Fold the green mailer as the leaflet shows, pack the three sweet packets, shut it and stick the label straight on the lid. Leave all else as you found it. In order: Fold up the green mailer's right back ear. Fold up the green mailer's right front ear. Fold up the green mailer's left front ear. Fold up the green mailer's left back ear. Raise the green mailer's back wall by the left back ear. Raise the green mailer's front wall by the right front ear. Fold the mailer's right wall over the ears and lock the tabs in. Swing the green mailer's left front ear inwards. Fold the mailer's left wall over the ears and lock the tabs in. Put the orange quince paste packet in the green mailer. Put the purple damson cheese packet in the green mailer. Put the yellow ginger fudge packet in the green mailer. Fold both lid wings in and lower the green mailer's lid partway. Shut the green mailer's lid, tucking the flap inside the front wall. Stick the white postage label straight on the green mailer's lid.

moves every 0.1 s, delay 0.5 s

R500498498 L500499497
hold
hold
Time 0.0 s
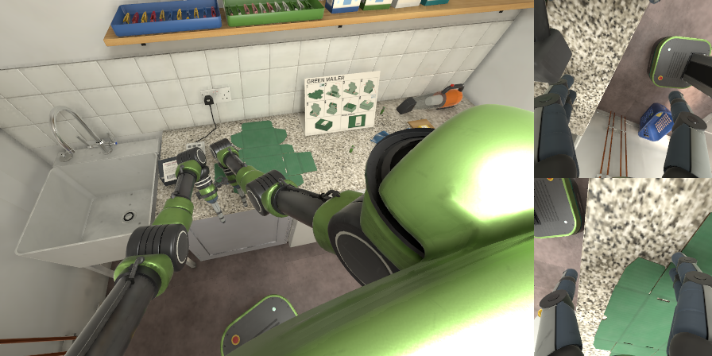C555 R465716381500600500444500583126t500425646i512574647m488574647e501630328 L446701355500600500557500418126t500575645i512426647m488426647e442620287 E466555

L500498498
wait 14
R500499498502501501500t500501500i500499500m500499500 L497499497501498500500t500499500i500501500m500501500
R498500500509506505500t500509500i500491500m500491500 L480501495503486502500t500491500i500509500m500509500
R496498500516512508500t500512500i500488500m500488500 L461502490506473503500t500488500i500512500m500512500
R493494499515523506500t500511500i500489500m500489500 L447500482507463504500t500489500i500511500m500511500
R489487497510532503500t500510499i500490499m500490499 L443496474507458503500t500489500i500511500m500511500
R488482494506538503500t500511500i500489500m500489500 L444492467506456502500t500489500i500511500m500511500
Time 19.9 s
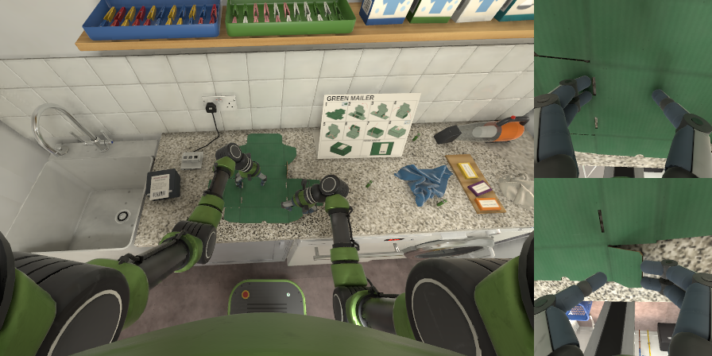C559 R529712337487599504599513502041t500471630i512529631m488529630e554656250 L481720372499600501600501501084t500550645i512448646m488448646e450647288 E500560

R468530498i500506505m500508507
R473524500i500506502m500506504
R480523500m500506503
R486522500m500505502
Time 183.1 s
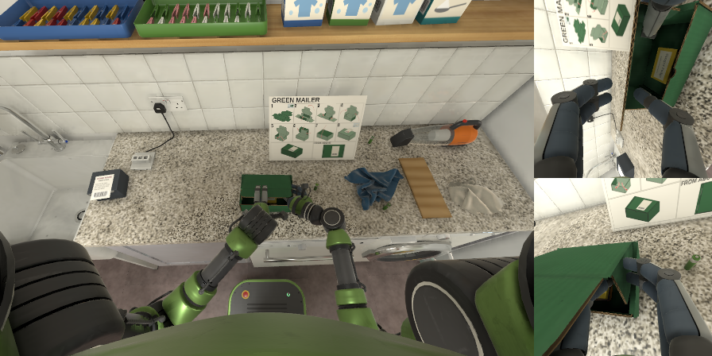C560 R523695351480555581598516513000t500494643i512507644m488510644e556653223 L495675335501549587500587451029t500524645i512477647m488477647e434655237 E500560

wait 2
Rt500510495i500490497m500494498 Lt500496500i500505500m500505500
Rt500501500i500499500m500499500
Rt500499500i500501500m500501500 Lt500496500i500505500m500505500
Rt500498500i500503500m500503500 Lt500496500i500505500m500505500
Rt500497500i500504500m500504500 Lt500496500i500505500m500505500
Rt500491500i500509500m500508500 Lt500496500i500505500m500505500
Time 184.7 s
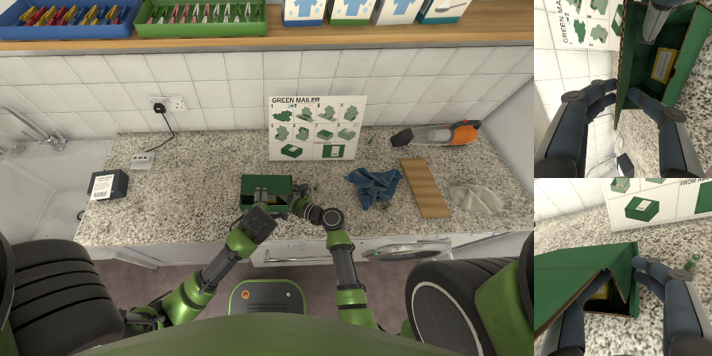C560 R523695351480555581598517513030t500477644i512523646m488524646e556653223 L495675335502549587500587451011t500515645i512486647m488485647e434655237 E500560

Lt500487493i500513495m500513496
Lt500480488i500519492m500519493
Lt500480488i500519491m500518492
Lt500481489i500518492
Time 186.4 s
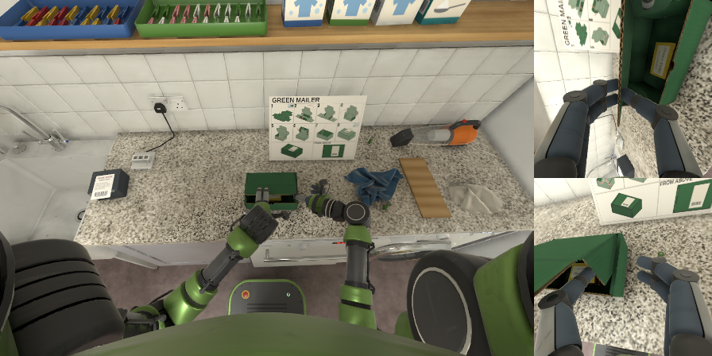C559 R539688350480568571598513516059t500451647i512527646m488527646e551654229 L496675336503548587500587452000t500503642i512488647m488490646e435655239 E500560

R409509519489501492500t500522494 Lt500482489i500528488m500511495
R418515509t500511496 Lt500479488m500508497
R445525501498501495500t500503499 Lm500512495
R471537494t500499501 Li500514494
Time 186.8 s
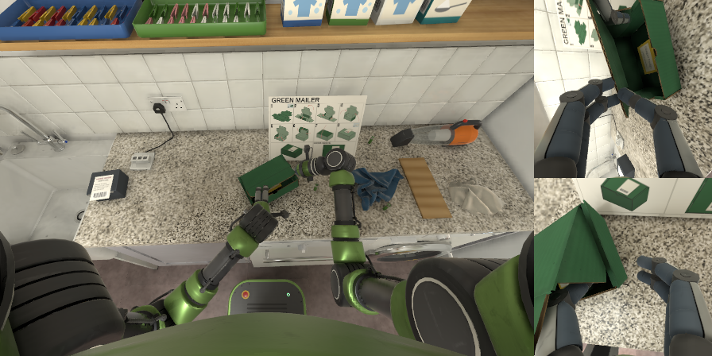C560 R531691371491591540598502517046t500464646i512527646m488527646e554654266 L495675335501549587500587451000t500502642i512481649m488491645e434655237 E500560

R488543492t500499502 Li500505498
R495542492t500498502
R497530495t500499501 Lt500484490i500507497
R497521496t500500501 Lt500484490i500508497m500510495
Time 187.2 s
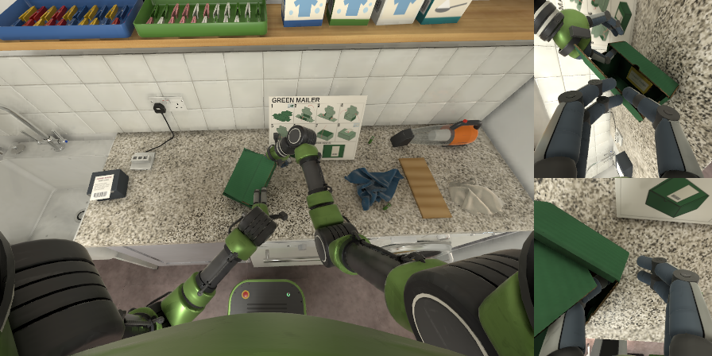C560 R505693381496597524598499518024t500486641i512527646m488527646e545647287 L494675334500549587501587451000t500507645i512493644m488492643e433655236 E500560

Rt500502500 Lt500483489i500509496m500511495
Rt500504500
hold
R500499499500500500500
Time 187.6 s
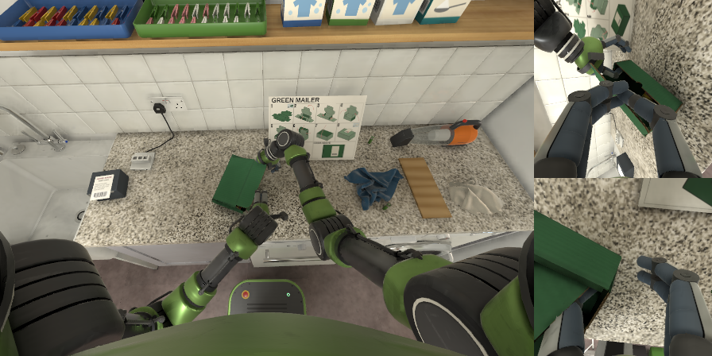C560 R498703379493598517598503520033t500477644i512527646m488527646e542645290 L494675335501549587500587451000t500501642i512498642m488496643e433655237 E500560

hold
R499499501 Lt500484489m500510495
Li500508496
Lt500485489
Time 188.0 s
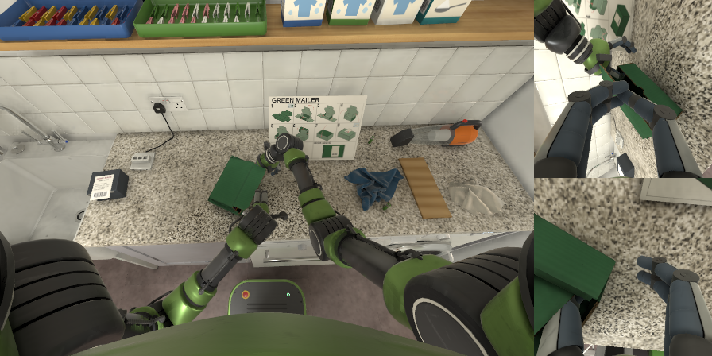C560 R498706379494598517598503519040t500470645i512527646m488527646e542645290 L495675335502549587499587451000t500501642i512498642m488496643e434655237 E500560

Lt500486490i500507497m500509495
R499503498506502495500t500502499 Lt500491494i500502500m500504498
R497506498511504491500 L500500498t500497498i500497502m500499500
R497508498512504490500 L500500498t500507503i500491505m500495504
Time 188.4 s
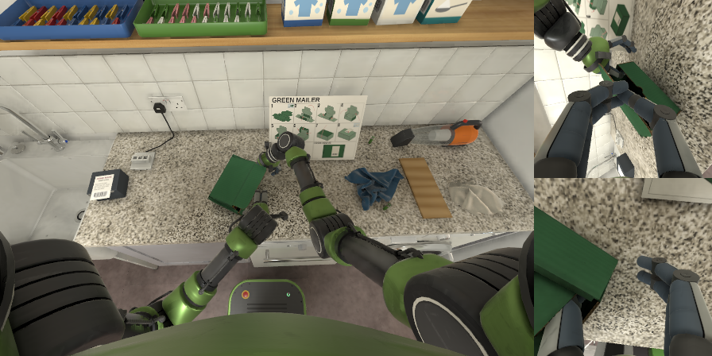C560 R499706378492599514598505520037t500473646i512527646m488527646e543644291 L495675334502549587499587451000t500501642i512498642m488496643e434655237 E500560

Li500493505
R498508499509503493500 Li500493504
R498509499t500508500 Li500499502m500501501
Lt500500501i500502500m500503500
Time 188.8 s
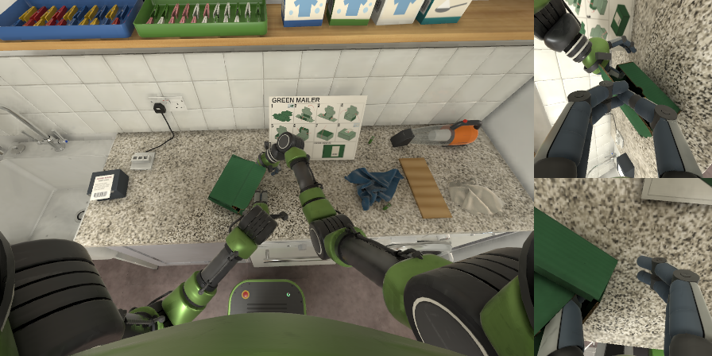C560 R499706378493599516598504520038t500472646i512527646m488527646e543645290 L495675334502549587499587451000t500501642i512498642m488496643e434655237 E500560

Rt500509499 Lt500499501i500503500
Rt500510499 Lt500498498i500503498m500503498
Lt500488493i500510495m500510495
Rt500511499 L498499499t500480488i500516492m500517492
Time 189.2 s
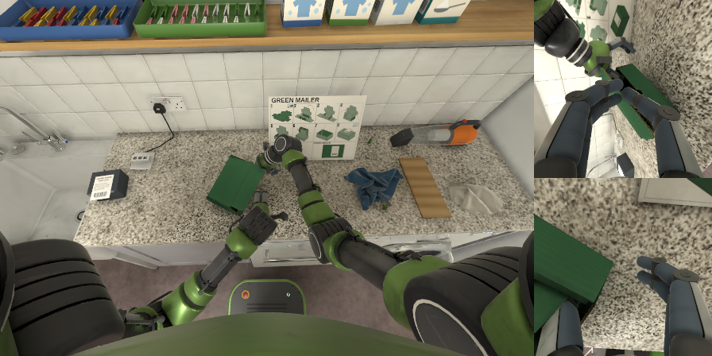C560 R498706379496598519598500518043t500467645i512527646m488527646e542646289 L494675334502549587499587451000t500508644i512491646m488491647e433655237 E500560

Rt500511499 L497499499t500480488i500516492m500517491
Rt500512499 Lt500489494i500510496m500511495
L498500499t500496498i500504499m500505498
Rt500512498 Lt500502501i500499501m500500501
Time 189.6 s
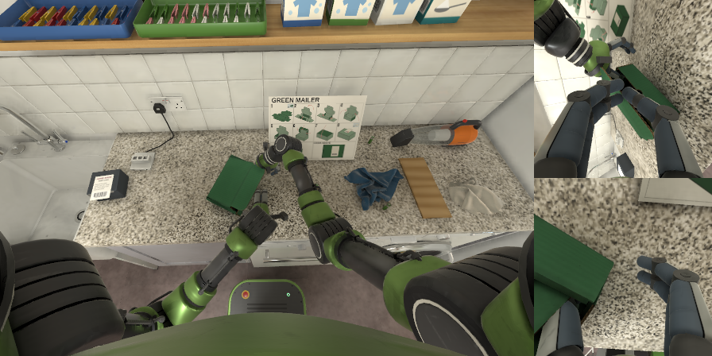C560 R498706378496598519598501518042t500468646i512527646m488527646e542646288 L495675334502549587499587451000t500507645i512493646m488494646e433655237 E500560

Rt500512498 Lt500505502i500497501m500497501
Rt500513498 Li500497501
L497499496t500503501i500497501
R500511501506502493500t500513498 L490498482t500507502i500493501m500493501
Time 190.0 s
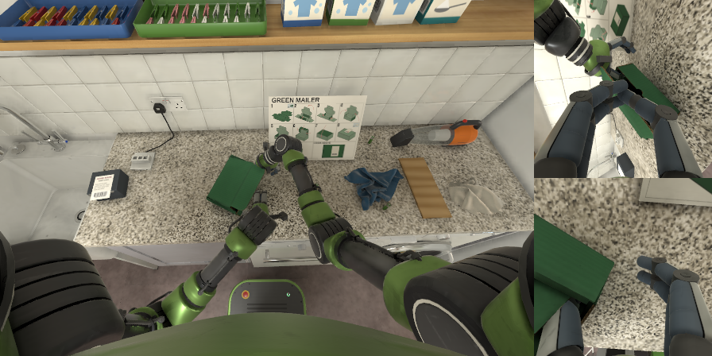C560 R498706378496598519598501518042t500469646i512527646m488527646e542646288 L494675334502549587499587451000t500501641i512498644m488498645e433655237 E500560

R501514502504502495500 L481496467t500515502i500486501m500485501
R501517503503502495500t500514498 L470495458t500518502i500482501m500481501
R501518503502502495500 L462495458
R500519503500502496500t500514497 L456496462i500492500
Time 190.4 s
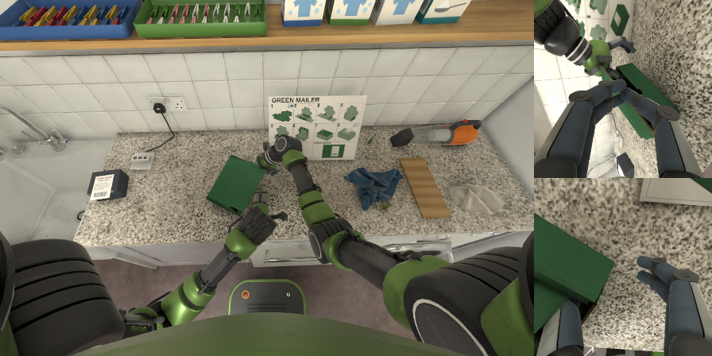C560 R498706378495598519598501518041t500469646i512527646m488527646e542646288 L494675334502549587499587451000t500505643i512495645m488496646e433655237 E500560

R501521503499503496500t500514497 L453496467
R501522503498503496500t500514497 L449498475
R501521503497502497500 L447500483
R501519503497502497500t500514497 L446503494
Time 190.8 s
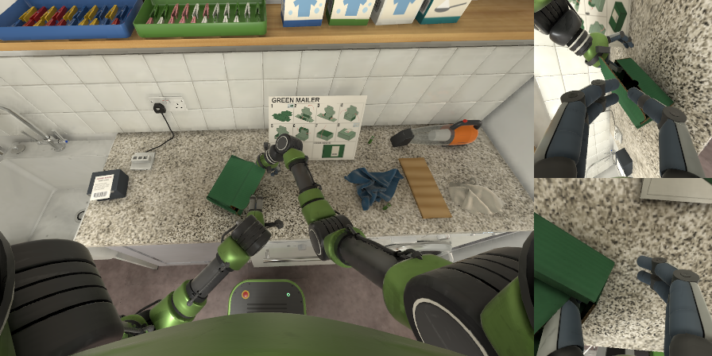C560 R498708379494599516598503519041t500469646i512527646m488527646e542645290 L489674326502549587499587451017t500518645i512484647m488484647e426653231 E500560

R501516502497502496500 L447505504
R501513502498502496500 L448506513
R501511501499502496500 L451507517501499501500
R499508499497501497500t500514496 L464505514
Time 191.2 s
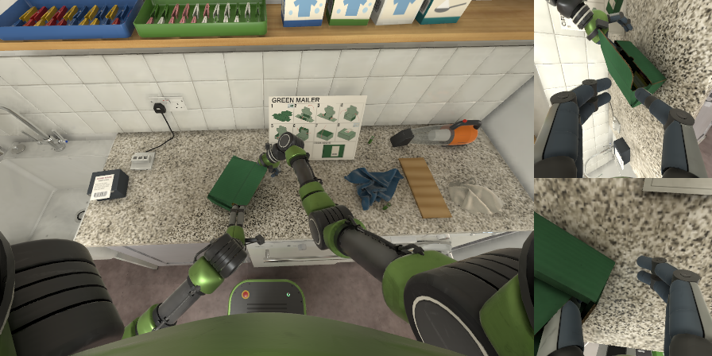C560 R499712380490599507598508518040t500470646i512527646m488527646e542641297 L475673315502549587499587451032t500526646i512476647m488476647e412645217 E500560

R498504497496501498500 L479503508m500501500
R497502497496501497500
R498501498
Rt500511497
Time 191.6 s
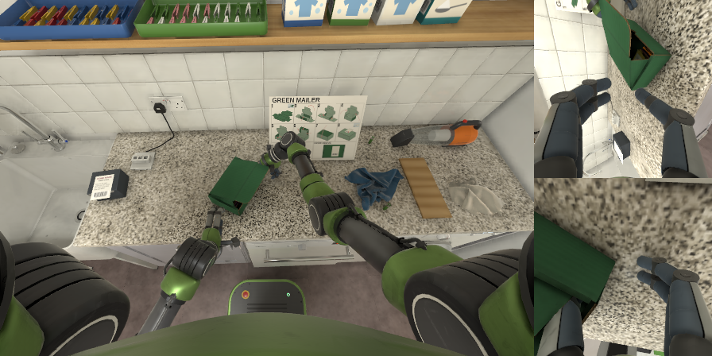C560 R499717380487599499598513517039t500471646i512527646m488527646e542636304 L458675315502550587500587450033t500526646i512476647m488476647e423638197 E500560

Rt500510497
Rt500509497
Rt500508498
hold
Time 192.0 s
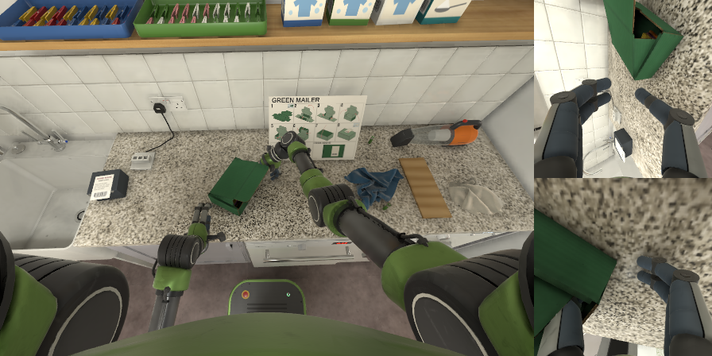C560 R499718380485599494597516517037t500473645i512527646m488527646e541633308 L448676319501549587499587451032t500526646i512476647m488476647e438639193 E500560

Rt500507498 L501500499
L502500499
Rt500506498 L502501500
hold
Rt500506498
hold
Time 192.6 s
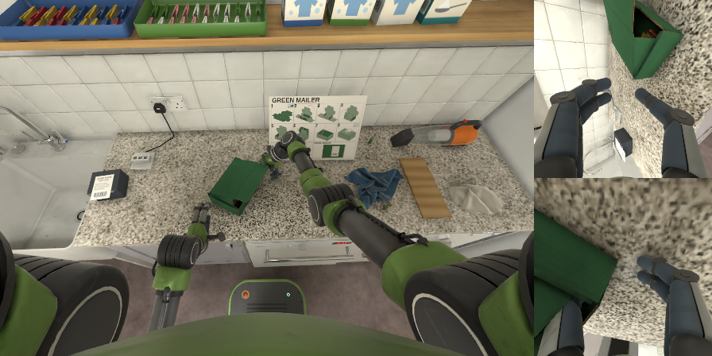C560 R499718380485599494597516516036t500474645i512527646m488527646e541633308 L448676319501549587499587451032t500526646i512476647m488476647e438639193 E500560

Rt500505499
hold
R500501499500499498500t500505499
R502499499501495499500t500505499
